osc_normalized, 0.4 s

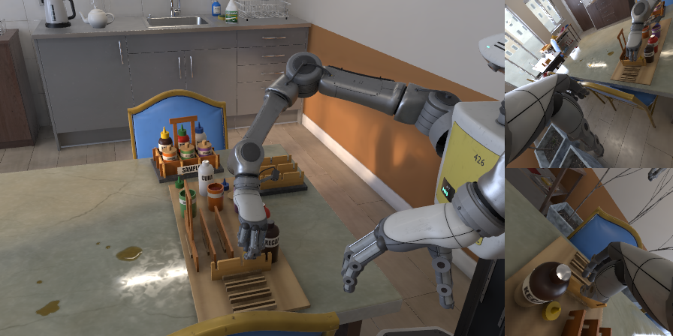R 623 -13 86, 19 11 -98, -20 98 7, 15, tips 16 35 134, 26 66 135, 7 66 135, -11 43 71. L 453 400 350, 0 0 -100, -91 42 0, 104, tips 9 10 133, 25 -112 135, 7 -113 135, -11 -113 131. Base. Camera 694 829 763, -8 -88 -47, -100 8 1

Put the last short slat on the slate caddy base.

[0.005, -0.002, -0.037, 0.000, 0.000, 0.000, 0.71, 0.000, 0.000, 0.000, 0.000, 0.000, 0.000, 0.000, 0.000, 0.000, 0.000, 0.000, 0.000, 0.000, 0.000, 0.000, 0.000, 0.000, 0.000, -1.00, 0.000, 0.000, 0.000, 0.000, 0.000, 0.000, 0.000, 0.000, 0.000, 0.000, 0.000, 0.000, 0.000, 0.000, 0.000]
